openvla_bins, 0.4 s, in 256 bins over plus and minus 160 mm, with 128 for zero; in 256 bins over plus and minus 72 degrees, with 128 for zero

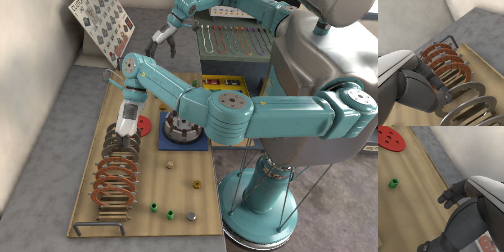R -111 -283 1069, -8 69 72, -89 28 -37, 79, tips 15 0 124, 24 94 125, 6 94 125. L -190 52 738, -26 67 69, -4 -72 69, 0, tips 16 -42 124, 17 -54 125, 6 -44 68. Base. Camera 1552, 8 -69 -72

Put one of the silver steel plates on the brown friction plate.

128 128 128 128 128 128 209 128 128 128 128 128 128 128 128 128 130 118 117 128 128 128 0 128 128 128 128 128 128 128 128 126 128 128 128
